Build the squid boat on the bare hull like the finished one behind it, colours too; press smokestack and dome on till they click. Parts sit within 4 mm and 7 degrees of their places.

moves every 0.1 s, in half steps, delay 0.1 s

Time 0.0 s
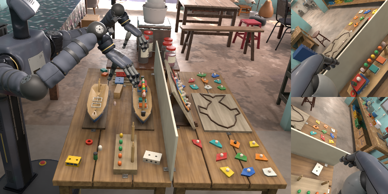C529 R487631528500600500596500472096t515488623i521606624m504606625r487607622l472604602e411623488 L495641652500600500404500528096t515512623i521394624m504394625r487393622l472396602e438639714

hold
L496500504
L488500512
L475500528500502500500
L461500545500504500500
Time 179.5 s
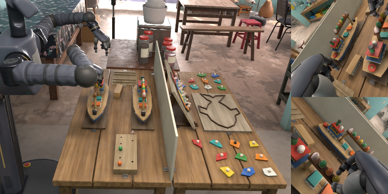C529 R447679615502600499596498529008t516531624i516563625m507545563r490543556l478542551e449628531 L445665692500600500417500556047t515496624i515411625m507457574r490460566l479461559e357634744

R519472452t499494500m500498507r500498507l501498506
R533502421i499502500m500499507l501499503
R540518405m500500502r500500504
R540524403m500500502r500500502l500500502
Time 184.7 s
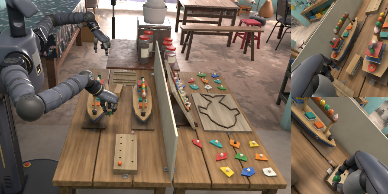C529 R470687559502600500596498529004t515534624i517559626m506545563r490541557l478541551e411637478 L445665692500600500417500556047t515496624i515411625m507457574r490460566l479461559e357634743

R458472595
R458472595502500500500e577482571
R458472593e573472577
R458470593
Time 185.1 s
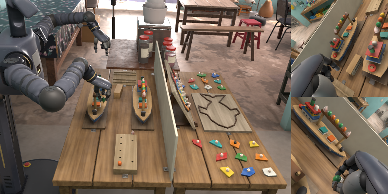C529 R459680582502600501596498528004t516533624i517559626m506545563r490543556l478541551e432632496 L445665692500600500417500556047t515496624i515411625m507457574r490460566l479461559e357634743

R458470593
R462472591
R465486577
R471498559500500498500
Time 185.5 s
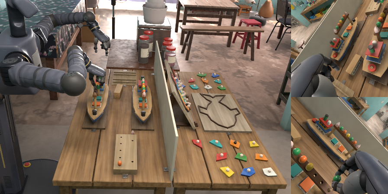C529 R451674600502600501596498528004t516533624i517559626m506545563r490543556l478541551e442628513 L445665693500600500417500556047t515496624i515411625m507457574r490460566l479461559e357634744

R485512532
R494520510502498500500
hold
R500504498
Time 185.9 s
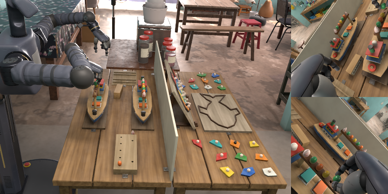C529 R447677609503600501596497529004t516533624i517559626m506545563r490543556l478541551e447629523 L445665693500600500417500556047t515496624i515411625m507457574r490460566l479461559e357634743

hold
R500500500
hold
R502504498498502500500
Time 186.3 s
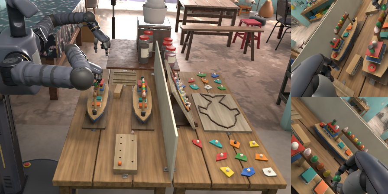C529 R447677609503600501596497529004t516533624i517559626m506545563r490543556l478541551e447629523 L445665693500600500417500556047t515496624i515411625m507457574r490460566l479461559e357634743

R502506500
R502508502e500494506
R500510500e500500500
R500510500t504517494e500504500
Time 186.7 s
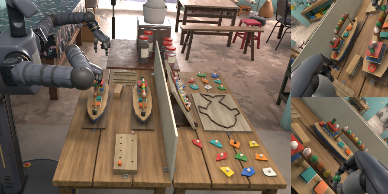C529 R448678609503600500596497528004t516533624i517559626m506545563r490543556l478541551e447629524 L445665693500600500417500556047t515496624i515411625m507457574r490460566l479461559e357634743

R500510498
R500510500
R498510500
R498510500
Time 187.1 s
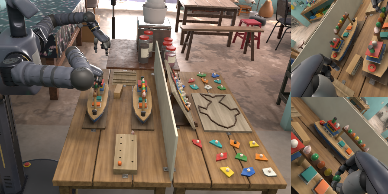C529 R448680609503600500596497528004t518533624i517559626m506545563r490543556l478541551e447630524 L445665692500600500417500556047t515496624i515411625m507457574r490460566l479461559e357634744

R500508500t501516494
hold
hold
hold
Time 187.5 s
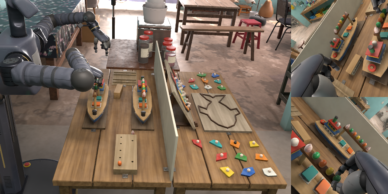C529 R448682609503600500596497528004t518533624i517559626m506545563r490543556l478541551e447631524 L445665692500600500417500556047t515496624i515411625m507457574r490460566l479461559e357634744

hold
Rt501508498i501491497
R500498500t500500501i500499500
Rt500499500i500501500
R500498500t500498500i500503500
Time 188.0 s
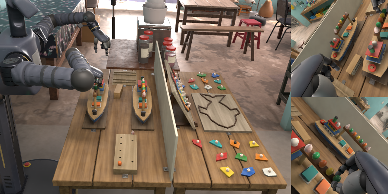C529 R448682609503600500596497528005t517532624i517560626m506545563r490543556l478541551e447631524 L445665692500600500417500556047t515496624i515411625m507457574r490460566l479461559e357634744

R500492500t500497499i500504499
R500480498t500501500i500499500
R502462494t499495500i499507500m500499503r500499502l500499501
R506452482m500499507r500497503l501497503
